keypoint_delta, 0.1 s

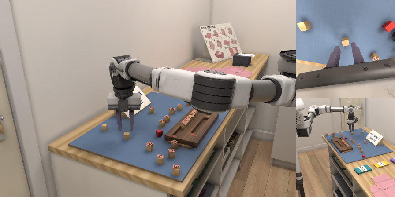R -90 437 856, 0 100 0, 100 0 -3, 31. Base. Camera 498, -1 36 93, 100 2 0

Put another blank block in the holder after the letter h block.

R500516500500500500500500500
